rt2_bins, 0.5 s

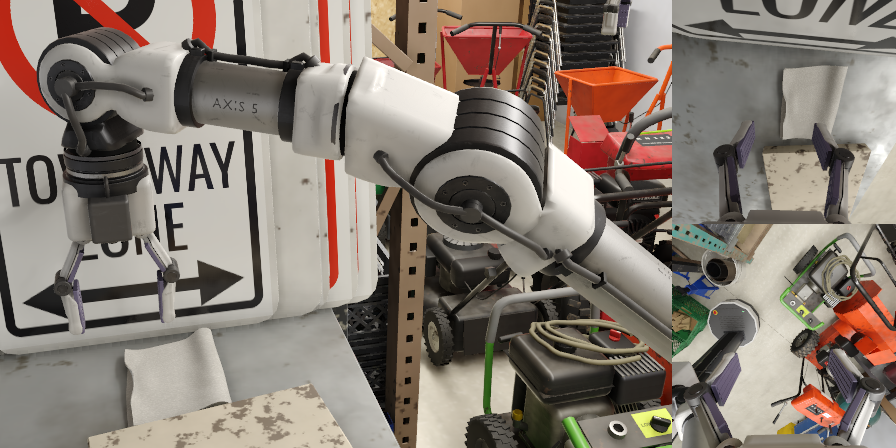R 415 -601 1452, 0 0 -100, 0 -100 0, 96. L 602 523 1334, 1 1 -100, -67 -74 -2, 67. Camera 129 928 1675, 47 -79 -40, -86 -51 0

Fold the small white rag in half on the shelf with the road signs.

0 128 128 128 128 128 128 0 80 75 162 127 129 128 0
